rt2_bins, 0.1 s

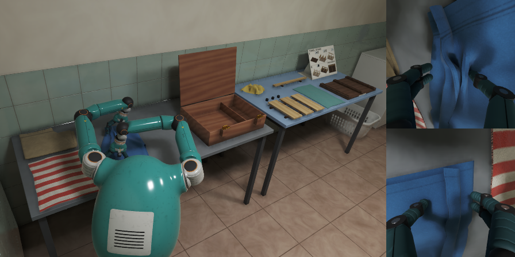R 303 200 39, -8 25 -97, -35 90 26, 81, tips 0 -52 146, 12 45 147, -12 47 147. L 595 273 38, -10 37 -92, 25 -89 -38, 69, tips 0 44 145, 12 -43 147, -12 -43 146. Base. Camera -950 -203 1153, 83 -1 -55, 4 -100 8

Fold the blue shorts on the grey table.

0 126 128 127 128 128 128 101 128 122 128 128 128 128 128 130 128 128 130 128 128 128 128 114 128 128 128 128 128 128 128 128 128 128 128 128
